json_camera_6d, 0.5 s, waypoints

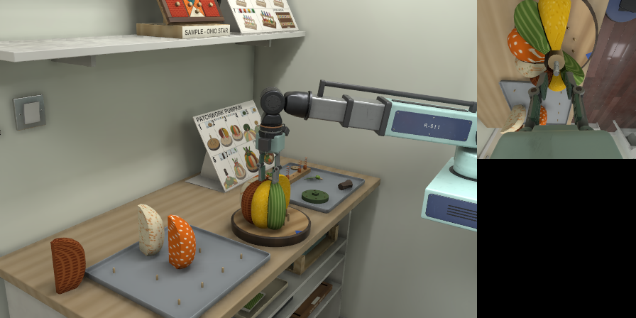R 89 52 1370, -2 95 32, 87 17 -45, 32. Base. Camera 661, 2 -95 -32
{"arm": {"position": [0.089, 0.052, 1.370], "rotation": [0.485, -0.267, 0.833, 0.874, 0.171, -0.454], "gripper": 0.032}, "base": [0.000, 0.000, 0.000]}

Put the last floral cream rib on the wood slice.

{"arm": {"position": [0.079, 0.026, 1.356], "rotation": [0.462, -0.272, 0.844, 0.887, 0.164, -0.432], "gripper": 0.032}, "base": [0.000, 0.000, 0.000]}
